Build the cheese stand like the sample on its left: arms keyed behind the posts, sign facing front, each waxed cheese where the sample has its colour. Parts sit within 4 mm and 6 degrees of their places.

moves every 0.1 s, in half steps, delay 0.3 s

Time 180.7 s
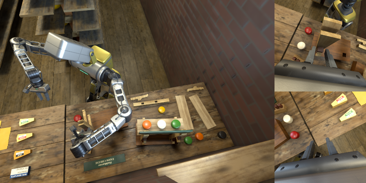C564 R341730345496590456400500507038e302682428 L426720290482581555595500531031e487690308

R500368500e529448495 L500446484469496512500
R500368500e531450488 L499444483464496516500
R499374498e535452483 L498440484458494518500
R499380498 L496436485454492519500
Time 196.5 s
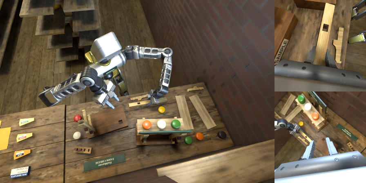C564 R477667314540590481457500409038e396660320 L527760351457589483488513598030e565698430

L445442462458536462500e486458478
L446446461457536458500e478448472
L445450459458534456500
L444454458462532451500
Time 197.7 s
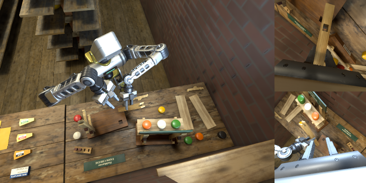C564 R477667314540590481457500410038e396660320 L490727325508568428586532540030e539666403

L464522464488502471500
L481526479490500485500
L493522491494498492500
L499512498
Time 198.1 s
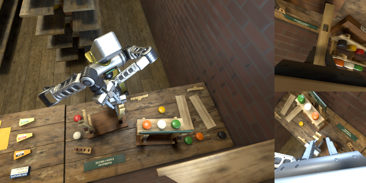C564 R476667314540590481457500410038e396660320 L478726314524553418595504530030e519664390

hold
hold
hold
hold
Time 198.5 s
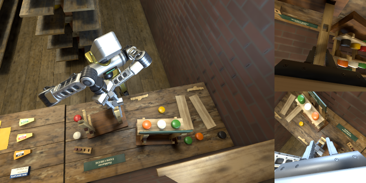C564 R477667314540590481457500410038e396660320 L477730312527548417595500531030e515666387

L500500500
L503502500
L503506500
L501508502
L500510500
L500510500
L500510500
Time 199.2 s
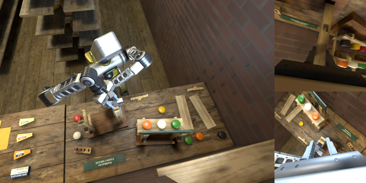C564 R477667314540590481457500410038e396660320 L477731312527548417595500531030e516666387

L500512500
L500512500
L500510500
L498510501
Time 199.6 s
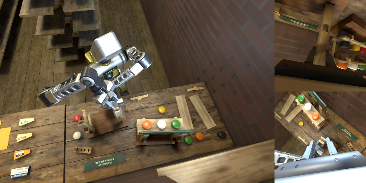C564 R477667314540590481457500410038e396660320 L477733312527548417595500531030e515667386

L498510501
L500510500
L500512500
L500512500
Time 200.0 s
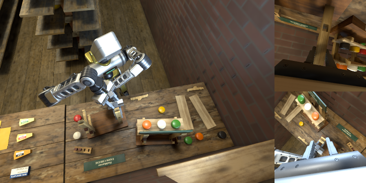C564 R477667314540590481457500410038e396660320 L477736312527548417595500531030e515668384

L500510500
L500510500
L500512500
L500512500
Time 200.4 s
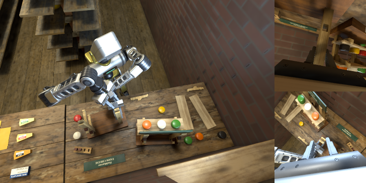C564 R477667314540590481457500410038e396660320 L477738312527548417595500531030e515670383

L500510500
L500508500
L500510500
L500508500
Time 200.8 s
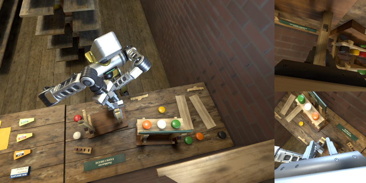C564 R477667314540590481457500410038e396660320 L477741312527548417595500531030e514671382

hold
L500506500
hold
hold
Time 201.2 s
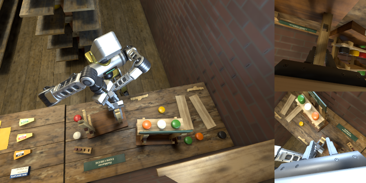C564 R477667314540590481457499410038e396660320 L477742312527548416595500531030e514672382

L500500500500500500500
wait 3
L500500500500500500518
hold
hold
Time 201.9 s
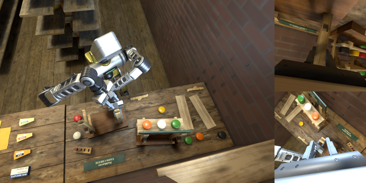C564 R477667314540590481457500410038e396660320 L477742312527548416595500531030e514672382

hold
hold
hold
hold
hold
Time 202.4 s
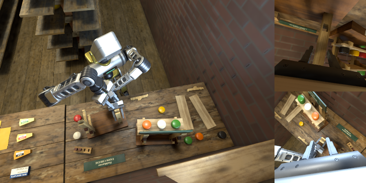C564 R477667314540590481457500410038e396660320 L477742312527548416595500531048e514672382

L497496512
L493492526
L487482538
L485476542
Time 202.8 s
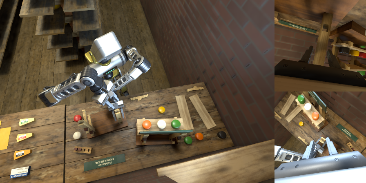C564 R477667314540590481457500410038e396660320 L477741313527548417595500531048e514671382

L489480534
L493488521
hold
L500498503
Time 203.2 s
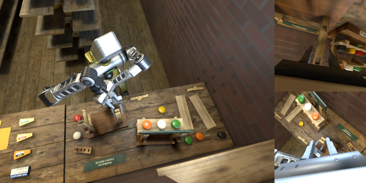C564 R477667314540590481457500409038e396660320 L474737321527548416595500531048e514668385

hold
L500500500
hold
R500496500 L500498500
R500484500e500484500 L500486500e498484501
R500468500e500468500 L500468500e498466501
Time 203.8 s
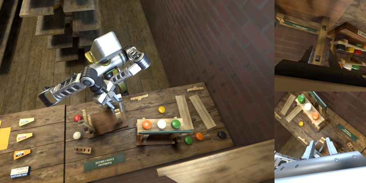C564 R477667314540590481457500410038e396660320 L474737322527548416595500531048e514667385

R500456500e501456502 L500454500e501456502
R500450500e504454502 L500450500e502454503
R500450500e504454502 L500450500e502454503
R501454502e501456502 L500454500e501456502
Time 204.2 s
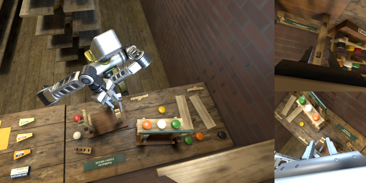C564 R477661314540590481457500410038e397654320 L474730322527548416595500531048e514661385

R500460500e500458500 L500460500e500458500
R500462500e499460498 L500462500e499460498
R500460500e500460500 L500460500e499458498
R500458500e500458500 L500460500e499458498
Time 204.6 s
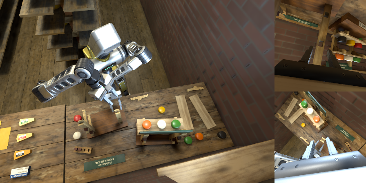C564 R477650314540590481457499410038e397645321 L474719322527548416595500531048e514652386

R500468500e495462497 L500468500e496462495
R500484500e493476495 L500484500e497478492
hold
hold
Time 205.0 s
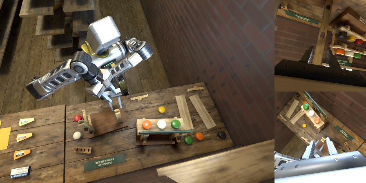C564 R477643315540590481458499409038e397636320 L474712322527548416595500531048e514643385

L500500500
hold
L500500500500500500503
R500500500 L505506506504502502500
